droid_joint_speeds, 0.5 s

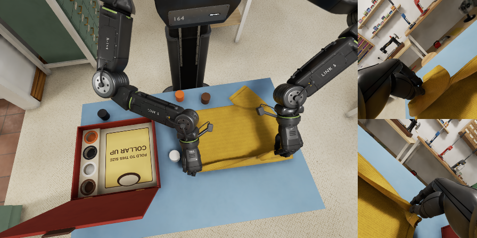R joints 41 26 -67 94 3 -66 68, 568 -63 846, 20 1 -98, 98 2 20, 0, tips 13 33 105, 19 43 106, 2 40 105, -11 38 102, -23 40 92. L joints 84 53 -116 111 16 -53 96, 552 220 902, 21 1 -98, -98 -3 -21, 0, tips 12 -32 105, 18 -42 106, 3 -41 106, -10 -38 103, -23 -40 92. Torso joints 771. Base. Camera 661 -110 1529, -40 1 -91, 12 99 -4

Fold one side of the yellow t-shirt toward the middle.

[-0.13, 0.05, -0.03, 0.11, -0.33, 0.04, 0.17, 1.00, 0.000, 0.000, 0.000, 0.000, 0.000, 0.000, 0.000, 0.000, 0.000, 0.000, 0.000, 0.000, 0.000, 0.000, 0.000, -0.23, 0.12, -0.01, 0.25, -0.50, -0.21, 0.25, 1.00, 0.000, 0.000, 0.000, 0.000, 0.000, 0.000, 0.000, 0.000, 0.000, 0.000, 0.000, 0.000, 0.000, 0.000, 0.000, 0.000, 0.000, 0.000, 0.000]
